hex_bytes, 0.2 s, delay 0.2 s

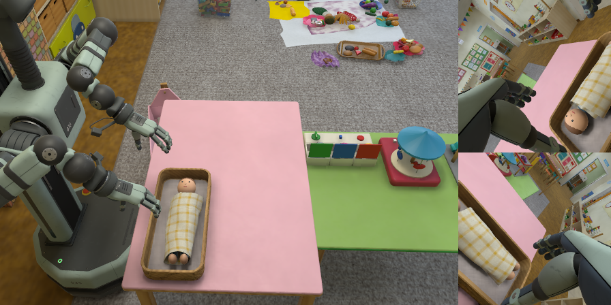R -241 849 598, 6 100 0, 100 -6 -4, 81, tips 13 -8 104, 18 86 105, 3 87 105, -11 86 102. L -233 837 802, 20 98 -4, -94 20 29, 81, tips 12 8 104, 18 -86 105, 4 -86 106, -11 -86 102. Base. Camera 1057, -1 73 68, 100 1 0

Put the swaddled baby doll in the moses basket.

800800800800800800000800800800800800800800800800800800800800800800800800800000800800800800800800800800800800800800800800800
